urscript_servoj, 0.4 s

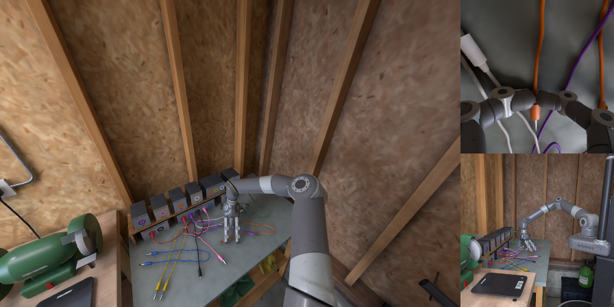R joints 31 66 55 91 -74 70 -157, 630 82 5, -10 7 -99, -99 3 10, 1, tips 0 -15 157, 30 121 160, 0 9 159, -30 123 159. Torso joints 751. Base. Camera 30 147 846, 86 -9 -49, -11 -99 0
servoj([0.5340, 1.1571, 0.9660, 1.5903, -1.2852, 1.2143, -2.7317])
rq_move(253)
set_thumb([0.000, -0.015, 0.157])
set_index([0.030, 0.121, 0.160])
set_middle([0.000, 0.009, 0.159])
set_ring([-0.030, 0.123, 0.159])
set_torso([0.751])
set_base([0.000, 0.000, 0.0000])

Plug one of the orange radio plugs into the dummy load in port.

servoj([0.5440, 1.1122, 0.9866, 1.6161, -1.2581, 1.2327, -2.7092])
rq_move(255)
set_thumb([0.000, -0.012, 0.156])
set_index([0.030, 0.116, 0.165])
set_middle([0.000, 0.005, 0.157])
set_ring([-0.030, 0.119, 0.161])
